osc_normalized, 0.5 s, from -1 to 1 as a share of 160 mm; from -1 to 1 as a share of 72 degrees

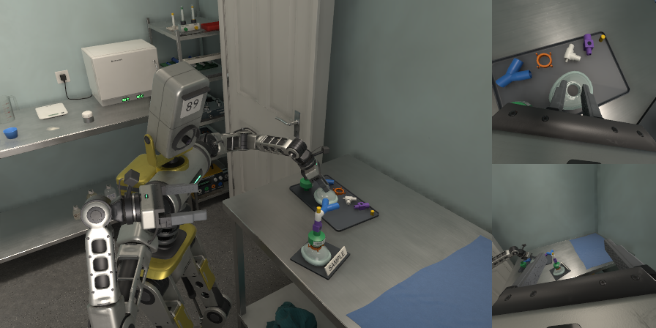R 257 -302 466, 85 52 -8, 52 -85 7, 110. L 487 398 89, 57 11 -82, 20 -98 0, 27. Base. Camera 581 -961 981, -26 82 -51, 96 28 -3

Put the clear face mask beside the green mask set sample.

[0.000, 0.000, 0.000, 0.000, 0.000, 0.000, -1.00, -0.169, -0.685, 0.062, -0.001, 0.003, -0.076, 1.00, 0.000, 0.000, 0.000]
